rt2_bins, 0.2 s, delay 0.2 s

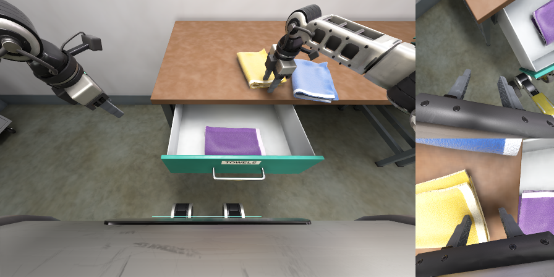R 589 -243 828, 16 2 -99, -98 -11 -16, 55. L 396 273 892, 25 -7 -97, -68 -72 -13, 53. Base. Head 0 58. Camera 109 0 1179, 53 0 -85, 0 -100 0

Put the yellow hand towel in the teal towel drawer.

0 112 133 127 128 129 123 127 128 128 128 128 128 128 131 128 128 128 128 128
